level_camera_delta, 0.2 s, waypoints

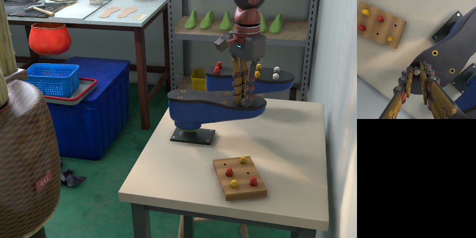R 162 542 1106, 0 100 0, -54 0 84, 16. Camera 697, -1 48 88, 100 3 0

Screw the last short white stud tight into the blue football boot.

R500499500500606500484
